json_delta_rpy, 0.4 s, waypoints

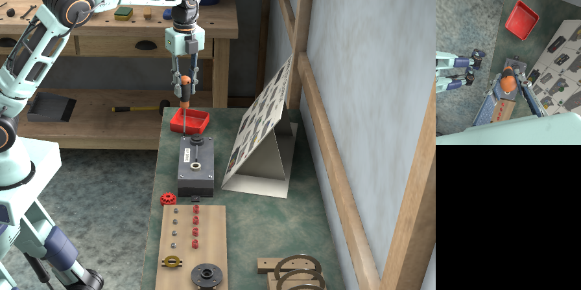R 403 390 245, 0 0 -100, 72 69 -1, 32. Base. Camera 799 -1054 1051, -16 81 -56, 98 22 3

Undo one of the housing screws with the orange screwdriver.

{"arm": {"position": {"x": -1.6, "y": -0.7, "z": 0.7}, "rotation": {"roll": -0.3, "pitch": -0.5, "yaw": -52.6}, "grip": 0.00}, "base": {"forward": -0.1, "left": -0.2, "turn_left": 0.0}}
